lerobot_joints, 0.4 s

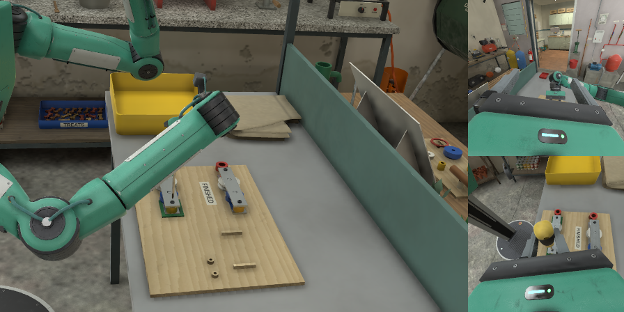R joints 66 15 -47 79 -72 100 -63, 583 21 1058, -47 63 -62, 80 60 0, 33. L joints 68 33 -13 127 -112 77 11, 522 144 1378, 68 -73 -7, -73 -65 -22, 110. Torso joints 613. Camera 788 -1147 1665, -5 88 -48, 99 12 11
{"right_j1.pos": 66.4, "right_j2.pos": 15.0, "right_j3.pos": -47.0, "right_j4.pos": 78.5, "right_j5.pos": -72.0, "right_j6.pos": 99.8, "right_j7.pos": -63.1, "right_grip.pos": 30, "left_j1.pos": 68.2, "left_j2.pos": 33.0, "left_j3.pos": -12.6, "left_j4.pos": 127.1, "left_j5.pos": -111.6, "left_j6.pos": 77.1, "left_j7.pos": 10.6, "left_grip.pos": 100, "t1.pos": 612.7}

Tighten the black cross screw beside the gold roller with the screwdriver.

{"right_j1.pos": 66.0, "right_j2.pos": 14.8, "right_j3.pos": -47.2, "right_j4.pos": 78.5, "right_j5.pos": -72.3, "right_j6.pos": 99.5, "right_j7.pos": -63.4, "right_grip.pos": 21, "left_j1.pos": 68.2, "left_j2.pos": 33.0, "left_j3.pos": -12.6, "left_j4.pos": 127.1, "left_j5.pos": -111.6, "left_j6.pos": 77.1, "left_j7.pos": 10.6, "left_grip.pos": 100, "t1.pos": 612.7}
